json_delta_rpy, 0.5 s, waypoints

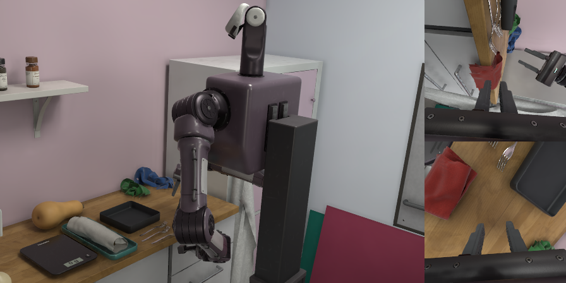R 450 -138 973, 32 13 -94, 70 64 33, 36. L 251 -25 912, 80 -57 -21, 17 -12 98, 14. Base. Camera -739 1156 1708, 60 -75 -27, -77 -64 6

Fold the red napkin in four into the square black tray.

{"right": {"position": {"x": -38.9, "y": 0.0, "z": -19.7}, "rotation": {"roll": -0.2, "pitch": 11.6, "yaw": -22.0}, "grip": 0.36}, "left": {"position": {"x": 0.5, "y": -0.3, "z": 0.0}}, "base": {"forward": 0.0, "left": 0.1, "turn_left": 0.0}}
